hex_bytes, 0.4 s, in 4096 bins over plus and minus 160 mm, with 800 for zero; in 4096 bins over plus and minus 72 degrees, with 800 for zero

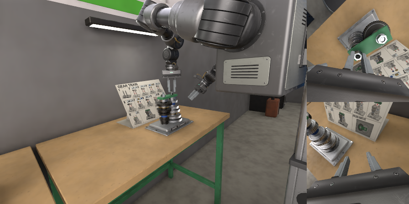R 258 225 1087, -71 71 1, 0 0 100, 51. L 105 137 927, 0 100 0, -100 0 6, 21. Base. Camera 358, -1 22 98, 100 6 0

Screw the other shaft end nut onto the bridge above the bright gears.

80080080080080080089C7FC800841800800800FFE800800800
